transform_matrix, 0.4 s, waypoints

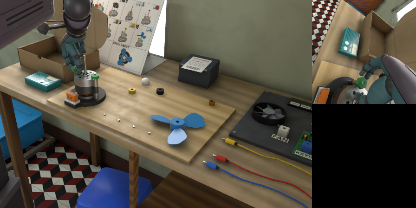R 488 34 106, 0 -19 -98, 68 72 -14, 38, tips 15 21 124, 24 73 125, 7 73 125, -10 40 66, -21 39 59. Base. Camera -455 -411 583, 84 16 -51, 20 -98 3
matrix: -0.731 0.683 -0.003 0.488 0.671 0.717 -0.189 0.034 -0.126 -0.140 -0.982 0.106; gripper: 0.038; thumb: 0.015 0.021 0.124; index: 0.024 0.073 0.125; middle: 0.007 0.073 0.125; ring: -0.010 0.040 0.066; little: -0.021 0.039 0.059
base: 0.000 0.000 0.000

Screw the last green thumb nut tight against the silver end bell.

matrix: -0.733 0.681 -0.004 0.489 0.669 0.719 -0.190 0.037 -0.127 -0.142 -0.982 0.106; gripper: 0.029; thumb: 0.015 0.025 0.125; index: 0.024 0.068 0.125; middle: 0.007 0.068 0.125; little: -0.021 0.039 0.060
